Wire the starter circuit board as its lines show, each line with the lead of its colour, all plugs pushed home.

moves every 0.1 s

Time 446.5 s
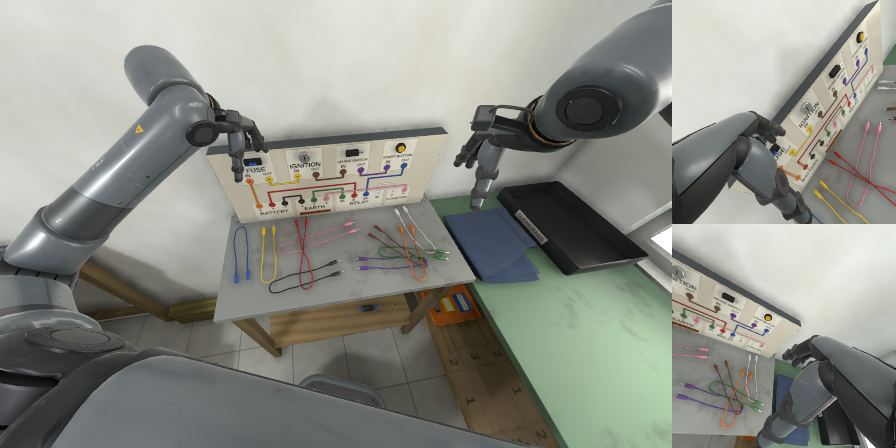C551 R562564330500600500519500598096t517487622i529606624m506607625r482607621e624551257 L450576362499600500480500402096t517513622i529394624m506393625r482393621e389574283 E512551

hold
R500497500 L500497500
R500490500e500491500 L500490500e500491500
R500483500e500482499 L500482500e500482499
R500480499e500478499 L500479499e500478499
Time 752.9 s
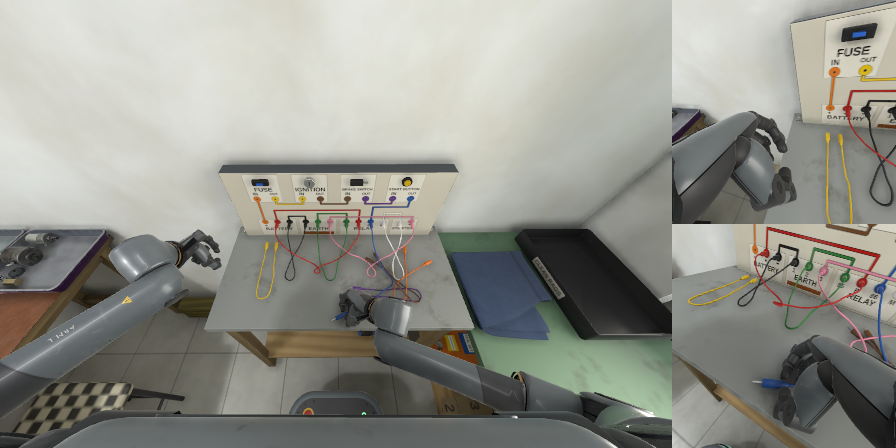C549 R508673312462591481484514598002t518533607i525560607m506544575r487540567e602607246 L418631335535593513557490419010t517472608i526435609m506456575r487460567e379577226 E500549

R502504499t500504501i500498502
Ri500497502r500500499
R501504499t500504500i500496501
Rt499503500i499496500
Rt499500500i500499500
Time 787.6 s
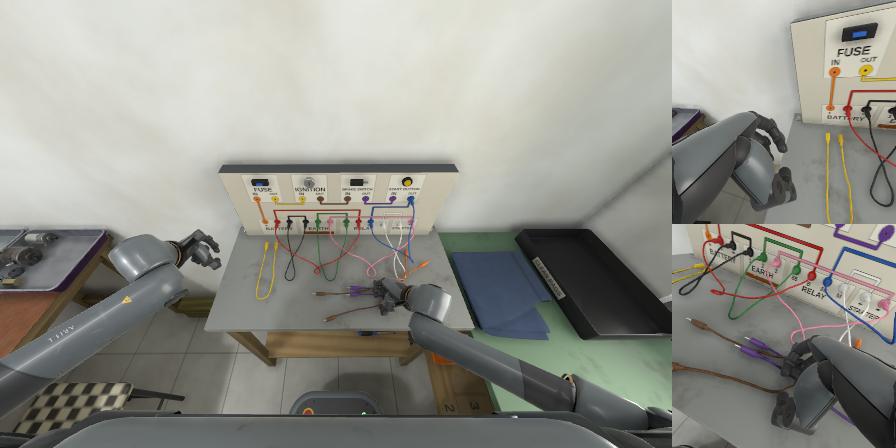C549 R534671321467593486493512599011t517527608i526565609m506544574r487540566e612598240 L418631335535593513557490419010t517472608i526435609m506456575r487460567e379577225 E500549

hold
hold
hold
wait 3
R500499500
R500496500
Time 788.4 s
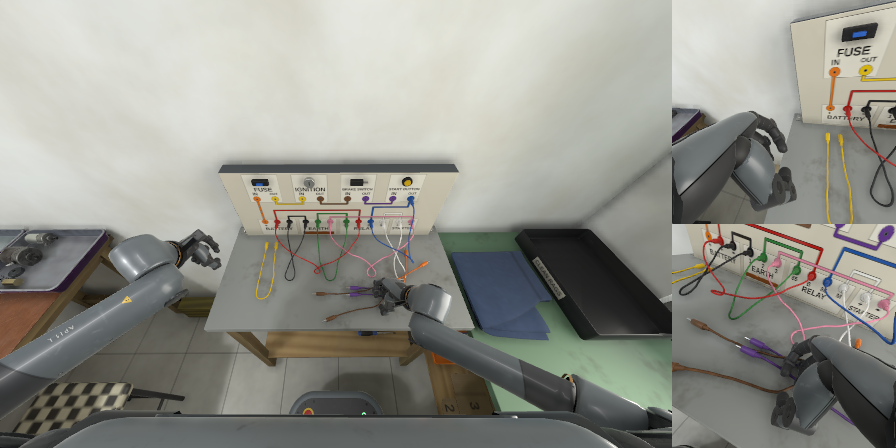C549 R534671321467593486493512599011t517527608i526565609m506544575r487540567e612598240 L418631335535593513557490419010t517472608i526435609m506456575r487460567e379577225 E500549

R500491500
R500485500
R498480499
R490476496500499500500
R480475492499498501500
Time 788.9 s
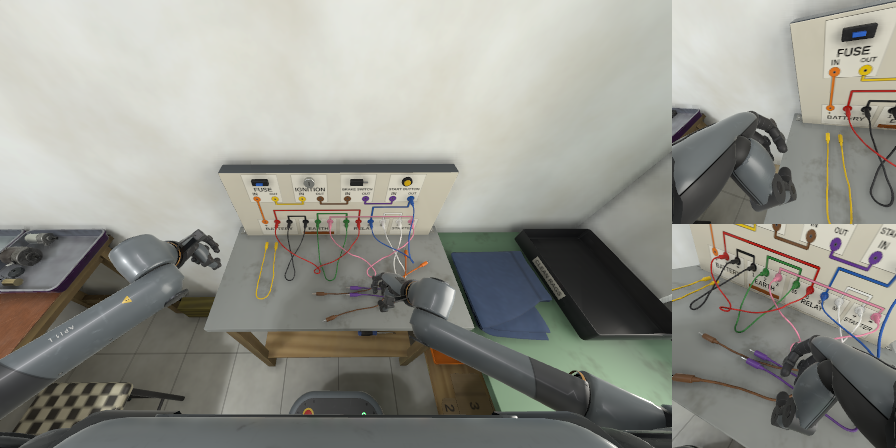C549 R531661319467593486492512599011t517527608i526565609m506544575r487540567e614596241 L418631335535593513557490419010t517472608i526435609m506456575r487460567e378577225 E500549

R468483488499496502500
R458493484499495502500
R455498483499495502500
R456501483499495503500e480518508
R462507485499495503500e482516507
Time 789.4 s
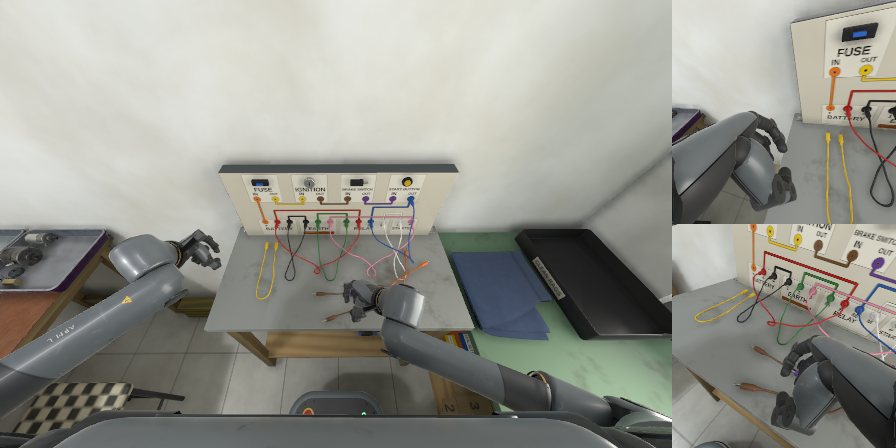C549 R509658310464591481482514598011t517527608i526565609m506544575r487540567e606604244 L418631335535593513557490419010t517472608i526435609m506456575r487460567e379577225 E500549

R472513489499496502500
R485516493
R495516497
R500510499
R501503500
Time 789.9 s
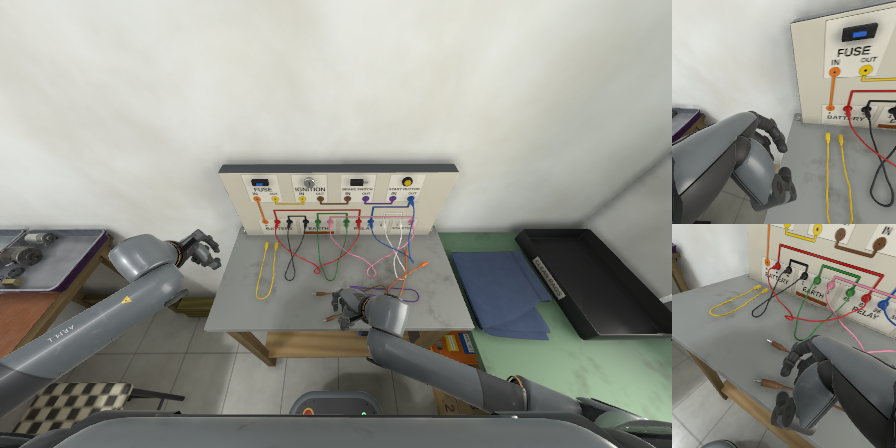C549 R503665308464591479480514597011t517527608i526565609m506544575r487540567e601609244 L418631335535593513557490419010t517472608i526435609m506456575r487460567e378577225 E500549

hold
hold
R499503501500502500500t500503500i500498500
R498507502500505500500t501503499i500497499m500500499r500500499
R496514504500509500500t500502500i500498500m500499500r500501500
R495520505500511500500t500500499i500499500m500499500r500501500
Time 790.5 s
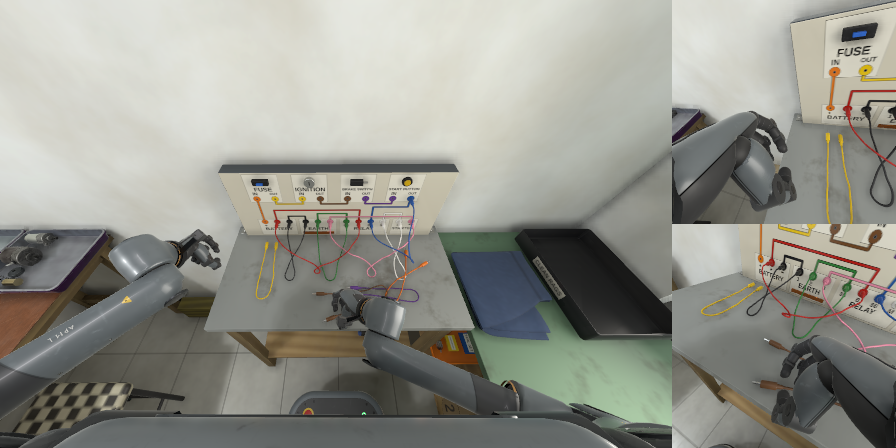C549 R502668309462591482487514598007t518529607i525563609m506544574r487540566e597612242 L418631335535593513557490419010t517472608i526435609m506456575r487460567e378577225 E500549

R496517502500508500500t500502499i500497499m500500499r500500499
R499510500t500502500i500498500m500501500r500499500
R501505500t500501500i500498499
R501504500t500500501i500500501m500500501r500500501
Ri500499500
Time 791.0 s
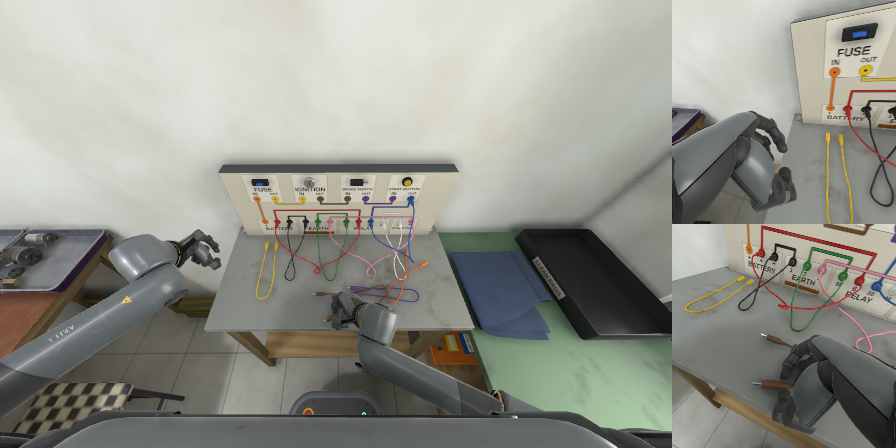C549 R501673310461591485494514599004t518531607i525560607m506544575r487540566e593614239 L418631335535593513557490419010t517472608i526435609m506456575r487460567e379577225 E500549

Rt500502499i500498500m500500498r500500498
Rt501505498i500496499m500500497r500500497
Rm500500497
Rt500503499i500499500m500500497r500500497
Rt500501501i500499501m500500497r500500497
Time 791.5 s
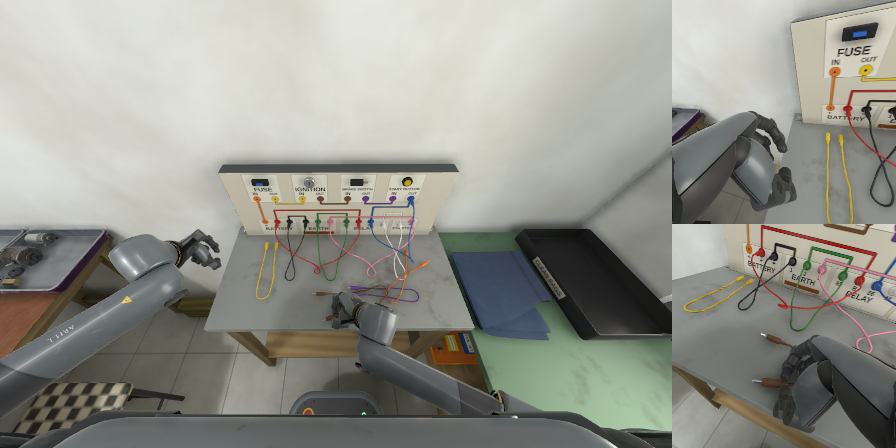C549 R501674310461591485494514599000t518535606i525557606m506544571r487540564e593614239 L418631335535593513557490419010t517472608i526435609m506456575r487460567e379577225 E500549

Rt499498501i500502502m500500497r500500497
Rt499499501i500501502m500500499r500501499
Rt500502500i500498500
R500503500t500506498i499494498m500500499r500501499
Rt501508497i500493497m500500497r500501498
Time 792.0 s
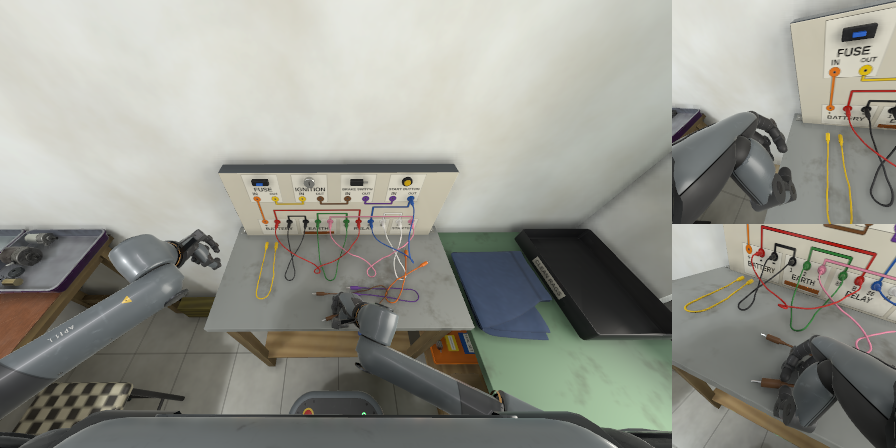C549 R501674310461591485495514599000t518536606i525555607m506544569r487541561e593614239 L418631335535593513557490419010t517472608i526435609m506456575r487460567e379577225 E500549

Rr500500497
Rt501507498i500495498m500500497r500501497
Rm500500497
Ri500494498m500501498
Rr500501499
